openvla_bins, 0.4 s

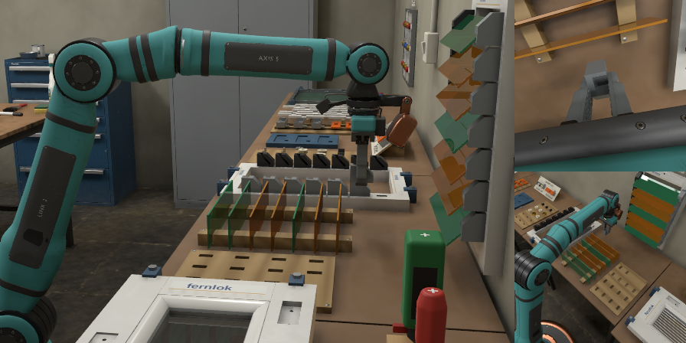R 218 -2 1347, 1 97 25, 15 -25 96, 21. Base. Camera 483, -1 -97 -26

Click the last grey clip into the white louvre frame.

161 111 195 128 128 128 0 128 128 128
